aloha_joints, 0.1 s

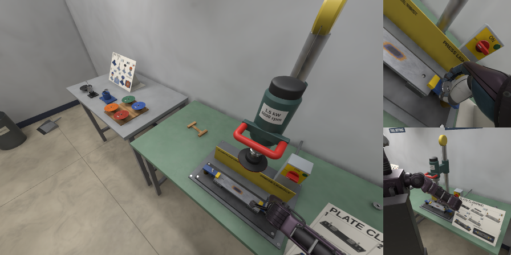R joints -14 49 -22 105 -1 -63 86, 346 -351 80, 0 1 -100, 73 -69 0, 24, tips 11 22 104, 20 54 105, 7 63 105, -8 35 48, -18 35 43. Torso joints 924. Base. Camera 134 -8 788, 72 -6 -69, -8 -100 0
[-0.252, 0.857, -0.383, 1.838, -0.016, -1.106, 1.507, 0.30, 0.011, 0.022, 0.104, 0.020, 0.054, 0.105, 0.007, 0.063, 0.105, -0.008, 0.035, 0.048, -0.018, 0.035, 0.043, 0.924, 0.000, 0.000, 0.000]

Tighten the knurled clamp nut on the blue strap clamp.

[-0.261, 0.835, -0.359, 1.837, -0.032, -1.158, 1.546, 0.11, 0.020, 0.051, 0.093, 0.017, 0.041, 0.101, 0.004, 0.044, 0.098, -0.008, 0.036, 0.047, -0.018, 0.035, 0.043, 0.925, 0.000, 0.000, 0.000]
